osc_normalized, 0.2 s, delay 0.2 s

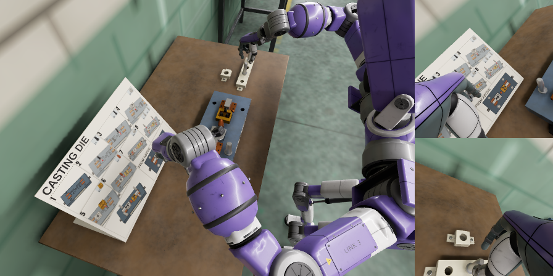R 530 -387 124, 0 0 -100, 87 -49 0, 17, tips 15 24 125, 16 69 125, 7 44 75, -10 40 66. L 612 202 193, 0 0 -100, -91 41 0, 71, tips 15 12 123, 15 -105 124, 6 -44 74, -10 -40 66. Base. Camera 409 494 792, 19 -54 -82, -95 -31 -2

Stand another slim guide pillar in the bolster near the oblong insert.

[0.002, -0.011, -0.003, 0.000, 0.000, 0.000, 0.64, 0.000, 0.000, 0.000, 0.000, 0.000, 0.000, 0.000, 0.000, 0.000, 0.000, 0.000, 0.000, 0.000, 0.000, 0.000, 0.000, 0.000, 0.000, -0.49, 0.000, 0.000, 0.000, 0.000, 0.000, 0.000, 0.000, 0.000, 0.000, 0.000, 0.000, 0.000, 0.000, 0.000, 0.000]
